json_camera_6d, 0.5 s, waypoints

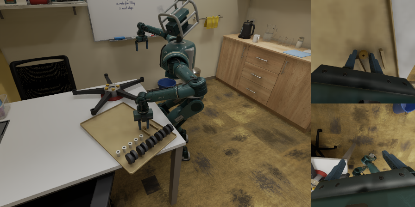R -133 -543 1704, 0 83 56, 76 -37 54, 110. L -72 144 1061, 0 82 57, 98 -12 17, 36. Base. Camera 733, -1 -83 -56
{"right": {"position": [-0.133, -0.543, 1.704], "rotation": [-0.655, -0.424, 0.625, 0.755, -0.367, 0.543], "gripper": 0.110}, "left": {"position": [-0.072, 0.144, 1.061], "rotation": [-0.213, -0.558, 0.802, 0.977, -0.125, 0.173], "gripper": 0.036}, "base": [0.000, 0.000, 0.000]}

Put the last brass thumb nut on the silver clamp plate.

{"right": {"position": [-0.133, -0.543, 1.704], "rotation": [-0.655, -0.424, 0.625, 0.755, -0.367, 0.543], "gripper": 0.110}, "left": {"position": [-0.072, 0.148, 1.062], "rotation": [-0.214, -0.557, 0.803, 0.977, -0.125, 0.173], "gripper": 0.020}, "base": [0.000, 0.000, 0.000]}
